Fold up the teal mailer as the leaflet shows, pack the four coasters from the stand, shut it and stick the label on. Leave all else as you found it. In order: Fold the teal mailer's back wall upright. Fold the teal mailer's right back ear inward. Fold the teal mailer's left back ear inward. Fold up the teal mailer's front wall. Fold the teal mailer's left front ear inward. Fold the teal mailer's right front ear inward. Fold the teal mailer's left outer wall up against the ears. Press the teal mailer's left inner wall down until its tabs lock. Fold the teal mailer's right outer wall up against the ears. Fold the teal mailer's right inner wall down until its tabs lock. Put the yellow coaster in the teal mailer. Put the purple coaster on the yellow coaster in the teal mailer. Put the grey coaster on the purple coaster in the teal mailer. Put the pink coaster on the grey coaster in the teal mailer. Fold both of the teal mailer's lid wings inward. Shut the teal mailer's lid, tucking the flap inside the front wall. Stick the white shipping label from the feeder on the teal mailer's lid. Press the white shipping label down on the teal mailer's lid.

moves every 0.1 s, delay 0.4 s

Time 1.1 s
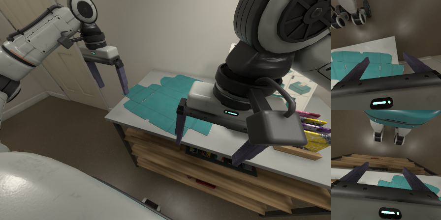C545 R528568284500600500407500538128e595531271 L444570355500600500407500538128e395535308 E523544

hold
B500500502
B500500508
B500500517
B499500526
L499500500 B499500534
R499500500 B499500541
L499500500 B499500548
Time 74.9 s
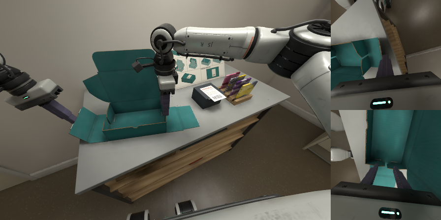C546 R501586338500600501483499598057e572519313 L411589321527596505405528483000e373532246 E490546

hold
hold
L500504501
L500522502
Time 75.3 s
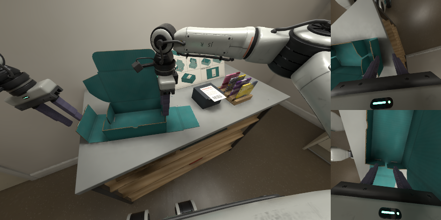C546 R501586338500600501483499598057e573519313 L411589321527596505405528483055e373532246 E490546

L501536503
L505520503499500498500
L512494503500500496500
L520481505502500491500
L527480506503500486500
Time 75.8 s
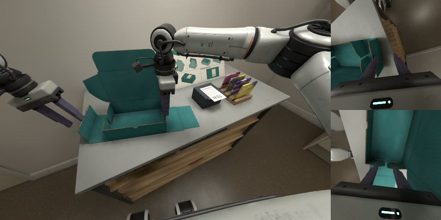C546 R501586338500600501482499598057e572519313 L411593321527596506405528483055e373533246 E490546

L530484507503500485500
L532487507502500486500
L532491507501500490500e502501505
L531495507501500494500e503499508
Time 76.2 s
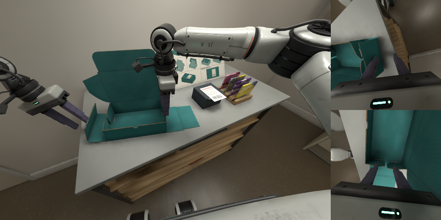C546 R501586338500600501482499598057e572519313 L416594322534594506408534483055e373535246 E490546

L530498507e505499510
L528501506e507500512
L526503506e507499513
L522505505499500501500
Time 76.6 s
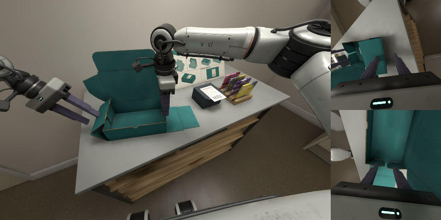C546 R501587338500600501482499598057e572520313 L429588325551585509416552485055e373536247 E490546

L514504503
hold
hold
hold
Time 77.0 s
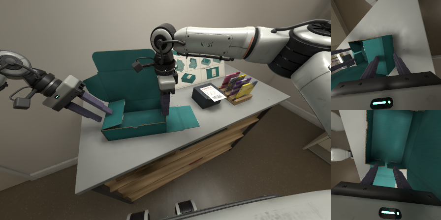C546 R501586338500600501482499598057e572519313 L441587327553584510417554485055e376535252 E490546

L500506501498500511497
L500509501496500522500
L500510501495500527500
L499510501495500526495
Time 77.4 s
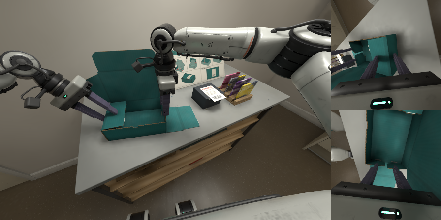C546 R501586338500600501482499598057e572519313 L445588328553585509417553485056e377535254 E490546

L499512501496500524500
L499516501497500521500
L499524501498500513500
L499529501e507505507
